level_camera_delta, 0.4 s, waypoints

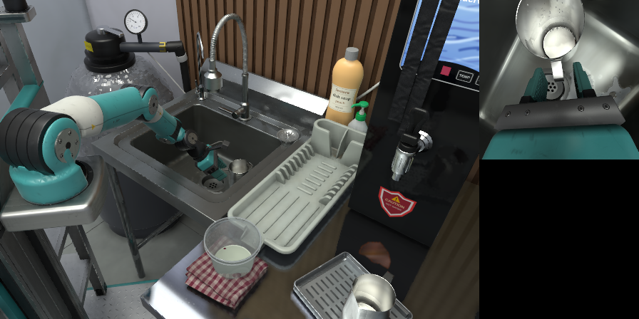R -71 889 1037, 61 79 4, 6 0 -100, 46. Camera 1554, 0 63 78, 100 0 0

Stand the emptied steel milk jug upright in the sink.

R472430499500500500500
